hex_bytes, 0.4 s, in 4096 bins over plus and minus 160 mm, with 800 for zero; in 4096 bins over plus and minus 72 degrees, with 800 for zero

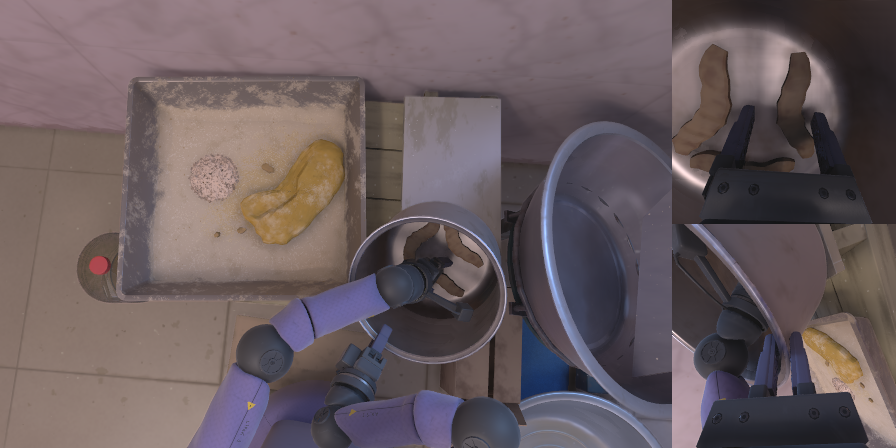R 72 890 -55, 45 54 71, -35 84 -42, 11. L 183 982 47, 55 83 13, -48 44 -76, 54. Camera 1128, 0 99 15, 100 0 0

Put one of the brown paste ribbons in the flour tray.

8018007FB800800800E447EC7E68467F98007FFE12
